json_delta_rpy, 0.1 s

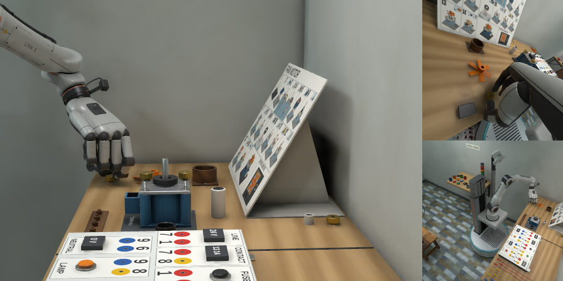R 381 461 8, 0 0 -100, 76 -64 0, 15, tips 25 41 155, 24 92 157, 9 61 105, -14 57 93, -30 56 84. Base. Camera 672 -1046 390, -4 98 -19, 100 4 0

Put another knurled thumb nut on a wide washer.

{"arm": {"grip": 0.06, "thumb": {"thumb_x": 0.0, "thumb_y": 3.0, "thumb_z": 0.0}, "index": {"index_x": 0.7, "index_y": -2.5, "index_z": 0.1}}}
